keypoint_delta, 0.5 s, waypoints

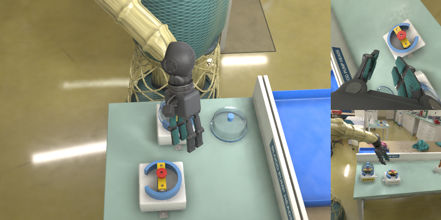R 54 890 577, 12 90 -42, -67 38 63, 46. Camera 1065, 0 80 61, 100 0 0

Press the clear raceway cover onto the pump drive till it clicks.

R580518596536504531496482451
